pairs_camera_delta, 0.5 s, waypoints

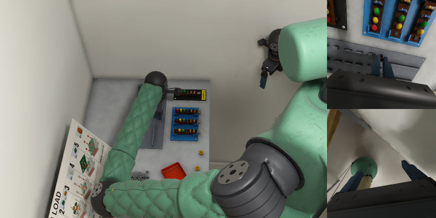R 444 -132 1781, 5 59 80, 68 -61 41, 110. L -17 22 1811, 6 59 81, -9 81 -58, 9. Base. Camera 2359, -6 -59 -80

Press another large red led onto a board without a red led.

R: position x=+0 y=+0 z=+0 rotation rx=-0.1 ry=+0.0 rz=+0.0 | L: position x=+11 y=-3 z=-27 rotation rx=+1.9 ry=+19.3 rz=+26.3 grip=-3 | base forward=+0 left=+0 turn_left=+0.0
